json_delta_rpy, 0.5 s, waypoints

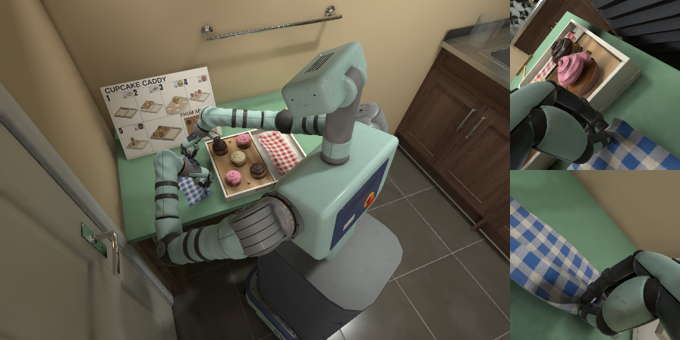R 594 83 838, 2 3 -100, 41 91 4, 0, tips 14 35 103, 18 46 104, 3 48 104. L 439 141 841, -1 -3 -100, 40 91 -4, 0, tips 14 -38 102, 19 -48 105, 4 -44 104. Base. Camera -122 454 1717, 43 -45 -78, -71 -70 2

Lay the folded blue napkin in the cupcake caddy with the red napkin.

{"right": {"position": {"x": 0.1, "y": -0.4, "z": 1.9}, "rotation": {"roll": 0.1, "pitch": 0.1, "yaw": 0.0}, "thumb": {"thumb_x": 1.3, "thumb_y": 16.1, "thumb_z": -7.2}, "index": {"index_x": -1.6, "index_y": -11.2, "index_z": -5.0}, "middle": {"middle_x": 0.0, "middle_y": -4.0, "middle_z": -1.0}}, "left": {"position": {"x": 0.0, "y": -0.1, "z": 1.5}, "rotation": {"roll": 0.0, "pitch": 0.2, "yaw": 0.0}, "thumb": {"thumb_x": 1.6, "thumb_y": -13.2, "thumb_z": -6.1}, "index": {"index_x": -1.6, "index_y": 12.1, "index_z": -5.2}, "middle": {"middle_x": 0.2, "middle_y": 4.2, "middle_z": -2.0}}}
